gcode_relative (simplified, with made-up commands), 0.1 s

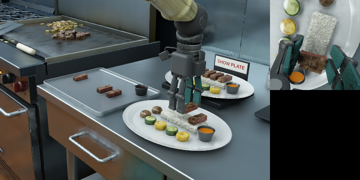R 908 -512 73, 0 0 -100, 100 5 0, 54. Camera 242 -1113 458, 58 72 -37, 78 -62 2

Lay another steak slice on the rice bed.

G91 G1 X0.7 Y0.0 Z-6.9 A0.0 B0.0 C0.0 S52.2
